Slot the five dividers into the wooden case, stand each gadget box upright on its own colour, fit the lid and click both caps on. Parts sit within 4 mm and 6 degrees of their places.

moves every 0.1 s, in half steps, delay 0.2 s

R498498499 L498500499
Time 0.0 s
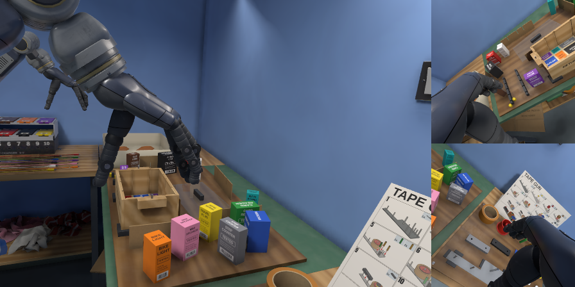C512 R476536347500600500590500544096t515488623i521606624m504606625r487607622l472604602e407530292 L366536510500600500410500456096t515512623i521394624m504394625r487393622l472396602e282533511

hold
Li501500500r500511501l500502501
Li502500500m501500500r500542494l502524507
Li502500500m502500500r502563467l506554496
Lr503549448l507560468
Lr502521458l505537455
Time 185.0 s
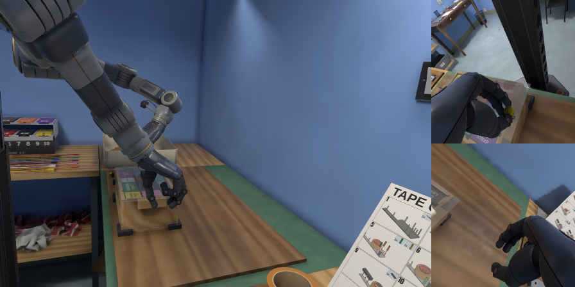C512 R471577413500600499592500539024t515527624i524566625m506566625r490540566l479539560e443481338 L432577507480598508539500592005t515463624i524439626m506448624r490457556l478458551e397507570

hold
L501512503
L502522504t503490497i498510497m500501500
L501524503501500498500
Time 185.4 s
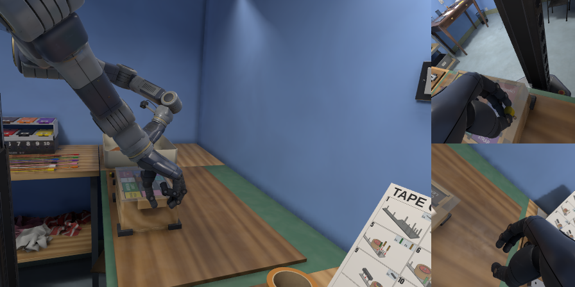C512 R471576413500600499592500539024t515527624i524566625m506566625r490540566l479539560e443481338 L432577507481598508539500592005t515463624i524439626m506448624r490457556l478458551e397508570

L497520501e504504498
L496512500
hold
hold
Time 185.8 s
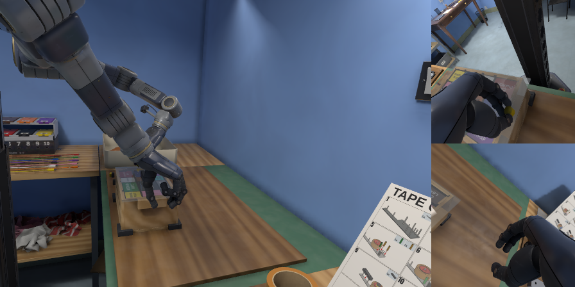C512 R471577413500600499592500539024t515527624i524566625m506566625r490540566l479539560e444481338 L433582508481598509538499592005t515464624i523439626m506448625r490457556l478458551e398509569

L500498500t502492498i499508498
L500496500t501497499i500503499m500501500
Lt500501500i500499500m500499500
L497496501t500502500i499498500m500498500
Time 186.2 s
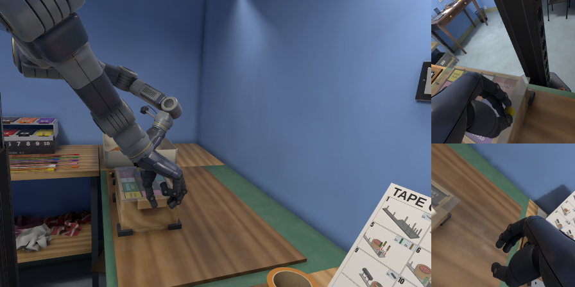C512 R471577413500600499592500539024t515527624i524566625m506566625r490540566l479539560e443481338 L433582508481598509539499592006t515464624i524439626m506448625r490457556l478458551e398509569

Lt500503500i499497500m500496500
L497496501t500504500i500496500m500495500
L497484498499500497500t500506500i500494499m500488500r500502503l501502502
L492472495497500493500i500498499r500501503l500501503
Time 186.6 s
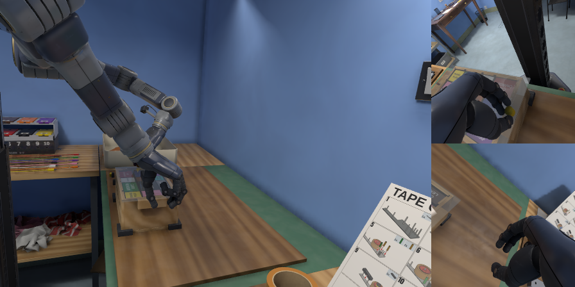C512 R471577413500600499592500539024t515527624i524566625m506566625r490540566l479539560e443481338 L433582508481598509538499592013t515467624i523435626m506444625r490457556l478458551e398509569

L482480487490500482500r500502506l501502506
L475494480485500472500r500501505l500501503
L478504482489500476500r500500504l501502503e450510511
L489512491494500487500r500500502l501501503
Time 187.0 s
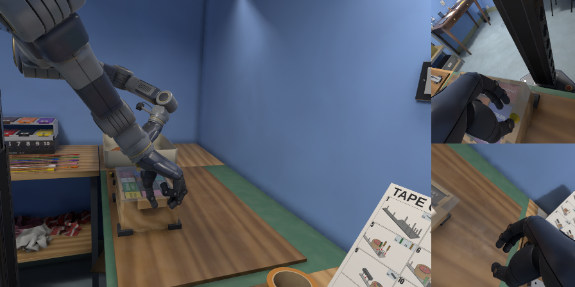C512 R471577413500600499592500539024t515527624i524566625m506566625r490540566l479539560e443481338 L430578504497600501538500592023t515472624i523433625m506434625r490459563l478460556e389509572

L495520497r500500502
L498524499t500501500
L500534500r500500502l500500501
L499540502
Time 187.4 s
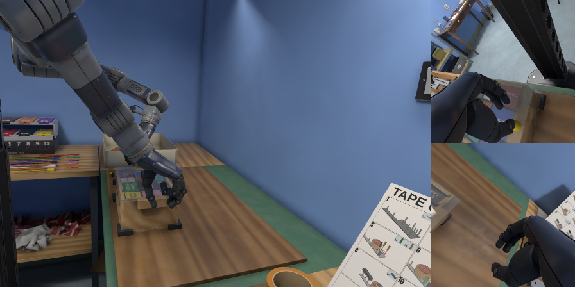C512 R471576413500600499592500539024t515527624i524566625m506566625r490540566l479539560e444481338 L429580503501600500538500592024t515473624i523433625m506434625r490459565l479461559e385510573

L496540502
R501500503 L501500503500500500500t498503502i501498500m500497500
hold
Lt500503501i500498500
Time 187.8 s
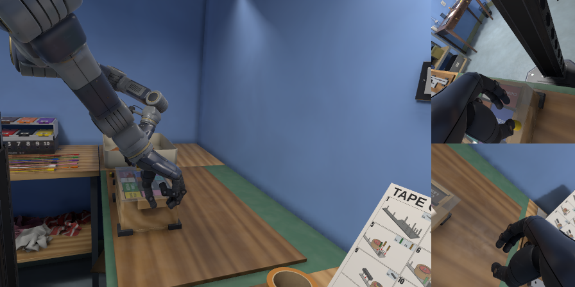C512 R471577413500600499592500539024t515527624i524566625m506566625r490540566l479539560e444482338 L430579503502600504538496592025t515474624i523433625m506433625r490459566l479461559e386510573

hold
hold
Lt501498500
L499494509499500502500t501496499
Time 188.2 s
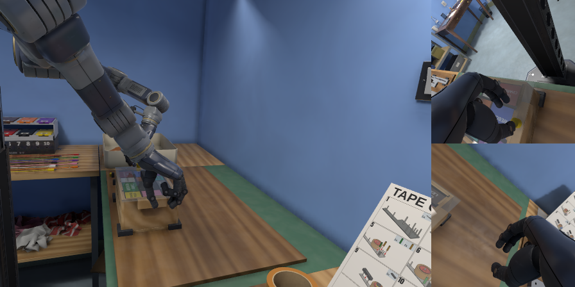C512 R471577413500600499592500539024t515527624i524566625m506566625r490540566l479539560e444481338 L430580503501600502538498592030t514476625i523431625m506431625r490459566l479461559e386511573

L502490520496500502500t501491499i500502500m500502500r500500498l500499499
L502498523t501489497i500504499m500504499r500500497l501500497
L501512517t501490498i500505499m500505499l501500497e497498501
L501520510t500503501i500499501m500499501r500501501l500500501
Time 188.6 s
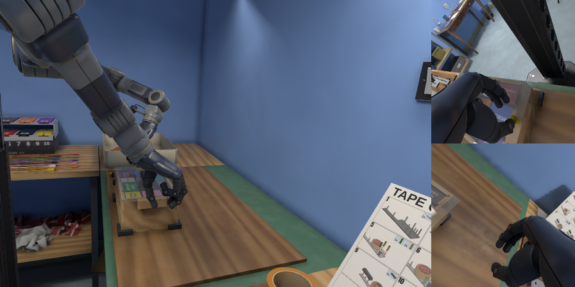C512 R471577413500600499592500539024t515527624i524566625m506566625r490540566l479539560e444481338 L431580507500600500538500592017t515466623i523434625m506434624r490459564l479461558e384511573

L500520504t500502501i500499501m500500501
L498512499t499508502i500500501
Lt499506501l500500501
hold
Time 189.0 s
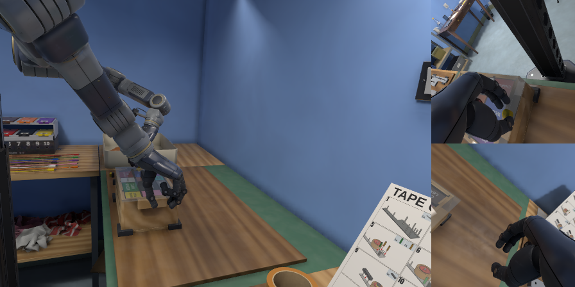C512 R471577413500600499592500539024t515527624i524566625m506566625r490540566l479539560e444481338 L431583508500600500538500592021t515470624i523434626m506434625r490460566l479461559e384512573

Lt500501500
Lt500494500i500505500m500504500
Li500506500
Lt500494500i500506500m500505500
Lt500499499i500506499m500505500
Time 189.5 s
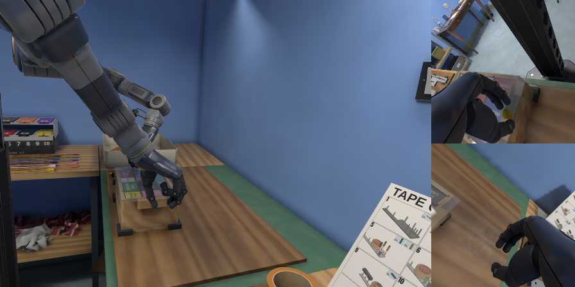C512 R471577413500600499592500539024t515527624i524566625m506566625r490540566l479539560e444481338 L431583508500600500538500592018t515470625i524437626m506437625r490460566l479461559e384512573

L498500499499500502500t500500499i500506499m500505500
Li500506500m500505500
Lm500499500
Lt500497499i500500499m500501499
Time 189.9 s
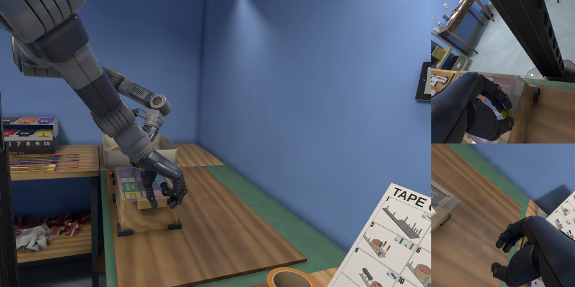C512 R471577413500600499592500539024t515527624i524566625m506566625r490540566l479539560e444481338 L431583508499600499538501592011t515469624i524444625m506442625r490460566l479461559e384512573

Lt501495499m500502499r500499498l500499498
L499496502t501495499i499500499m500503499
L497490501i499502500r500500497l501500497
Lr500500497l500500498
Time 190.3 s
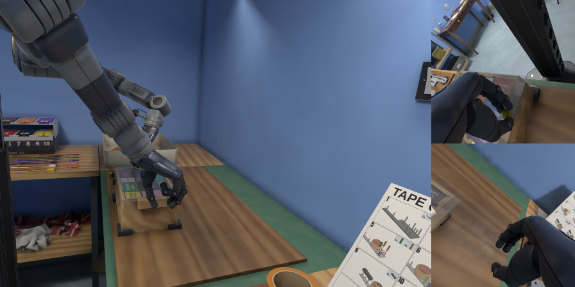C512 R471577413500600499592500539024t515527624i524566625m506566625r490540566l479539560e444481338 L431583508499600499538501592010t515469624i524444625m506442625r490460564l479461558e384512573

Lt500497500l500500498
Li500502499r499499498
hold
L498494499t500497499m500502499
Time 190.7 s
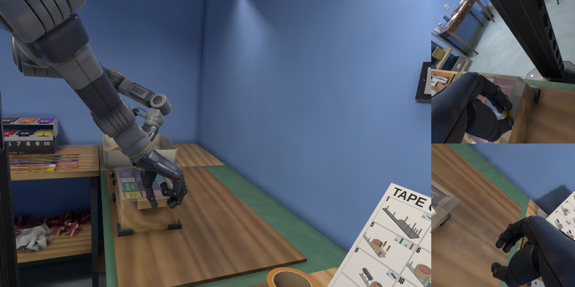C512 R471577413500600499592500539024t515527624i524566625m506566625r490540566l479539560e444481338 L431582508499600499538501592010t515468624i524445625m506442625r490459561l478460555e384512573

L498476499t500499500i499500500m500501500r501500500
L494460506501502498500t500501500i500499501m500499500r501501501
L473470528501510498500t500507500i500489500m500492500r500500502l500500502e473476509
L451490552500516500500t500507500i500488500m500490500r500500502e454480509
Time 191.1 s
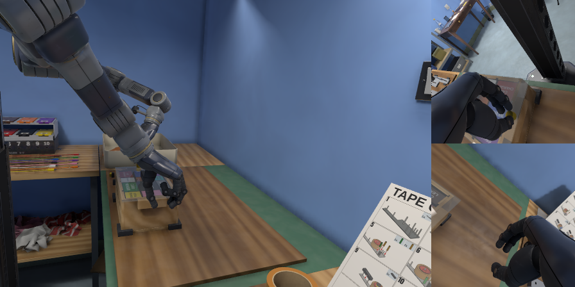C512 R471577413500600499592500539024t515527624i524566625m506566625r490540566l479539560e444481338 L430576509500600500540500592010t515468624i523444626m506442625r491460561l478460555e383509573

L437502566499522502500t500504500r500500502l501501502e440482509
L432508573500524500500r500500502l500500502e437482505
L431510575500526500500r499500502l500500502e437482503
L431510575500526500500r499500502e442482499
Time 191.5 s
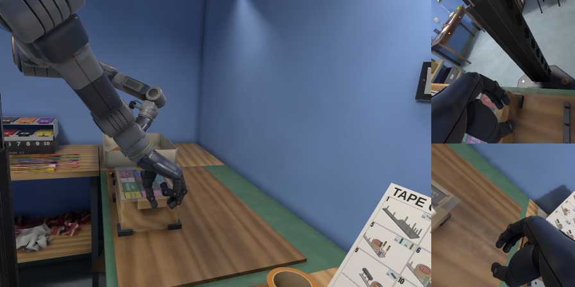C512 R471577413500600499592500539024t515527624i524566625m506566625r490540566l479539560e444481338 L416577524500600499554500584025t515474624i523433625m506433625r490459564l478461558e370505575

L432508573502524501500i501500500e443478497
L432508573502524501500r500500501e447476495
L433514572502524501500e455480493
L435522570502524501500e460486492
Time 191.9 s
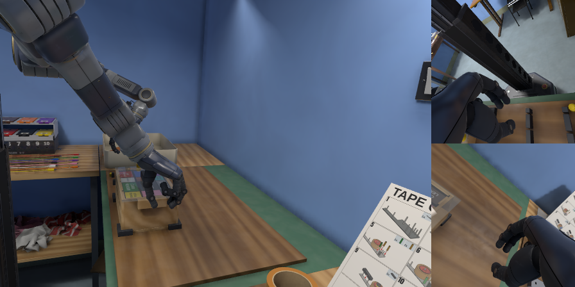C512 R471577413500600499592500539024t515527624i524566625m506566625r490540566l479539560e444481338 L403579539500600499568500574025t515474624i524433625m506433625r490460565l478461559e356500574

L445540557500520500500e469500492
L458558544500516500500e489516495
L476572527502510501500
L488576511502504501500
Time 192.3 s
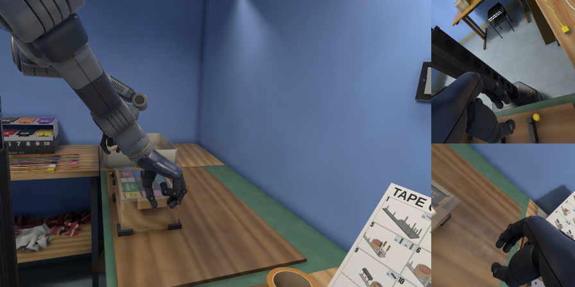C512 R471576413500600499592500539024t515527624i524566625m506566625r490540566l479539560e444481338 L391588552500600499578501562025t515474624i524433625m506433625r490460566l478461559e349500573

L496564502
L498546499
L499524497
hold
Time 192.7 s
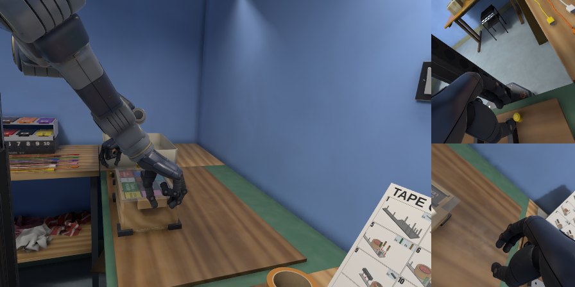C512 R471577414500600499592500539024t515527624i524566625m506566625r490540566l479539560e444481338 L390603553500600499579501561025t515474624i524433625m506433625r490460566l478461559e352509572

L498500499
hold
L498502499
L499516497
L499530497e512514500
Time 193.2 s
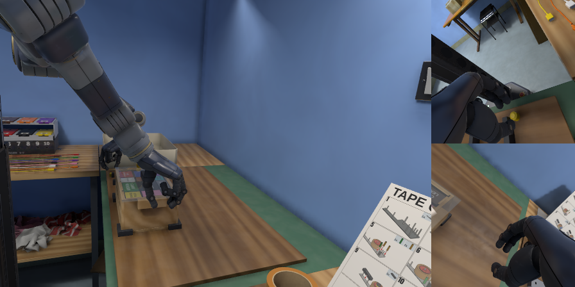C512 R471577413500600499592500539024t515527624i524566625m506566625r490540566l479539560e444481338 L390603553500600500579501561025t515474624i524433625m506433625r490460566l478461559e352510572

L499534497501502498500
L498530499
L498518499500500500500
hold
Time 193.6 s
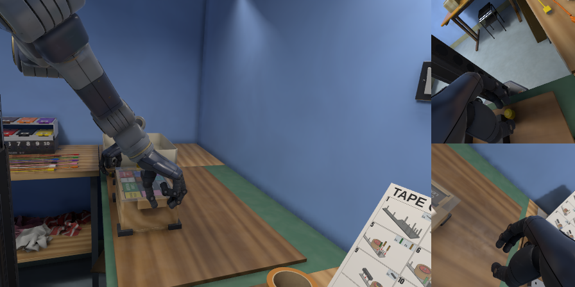C512 R471577413500600499592500539024t515527624i524566625m506566625r490540566l479539560e444481338 L390611553500600500580500560025t515474624i524433625m506433625r490460566l478461559e354514572

hold
Lt500496500i500504500m500504500
Lt500495500i500505500m500505500
Li500505500m500505500
Lt500495500i500506500m500505500
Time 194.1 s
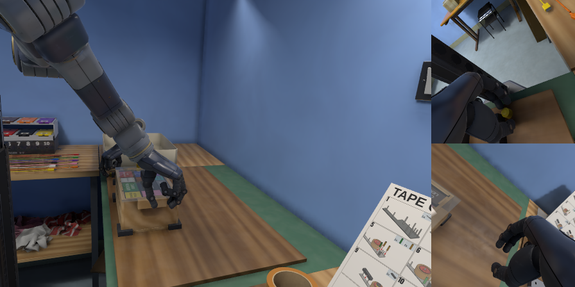C512 R471577413500600499592500539024t515527624i524566625m506566625r490540566l479539560e444481338 L390611553500600500580500560020t515472625i524436626m506436625r490460566l478461559e354514572

Lt500495500i500506500m500505500
Lt500495500i500506500m500505500
Lt500494500i499506500m500505500
Lt500498499i499503499m500501499
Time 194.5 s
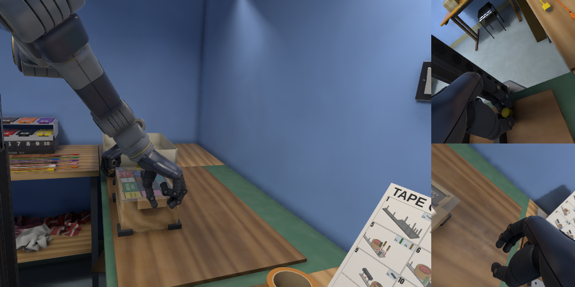C512 R471577413500600499592500539024t515527624i524566625m506566625r490540566l479539560e444481338 L390611553500600500580500560010t515468625i524443626m506442626r490460566l478461559e354514572

Lt500493498m500502499
Lt501488496i499504498m500504498r500500497l501500498
L498496499t501485496i499505498m500505498
L498474499t501487496i499506498r500500497l501499497
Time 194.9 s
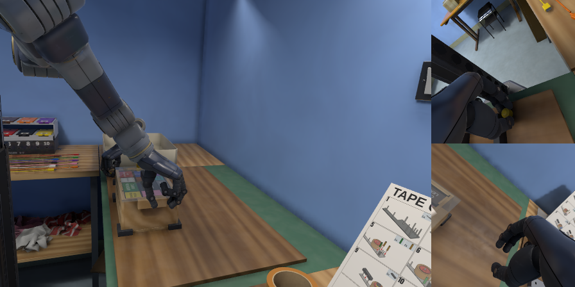C512 R471577413500600499592500539024t515527624i524566625m506566625r490540566l479539560e444481338 L390611553500600500580500560008t515466625i524444626m507443625r490460564l479461558e354514571

L498446499m499506497r500500497
L498422499i498507497l501500498e484450506
L498406499r500500497l500500498e482440505
L502398494e480442502
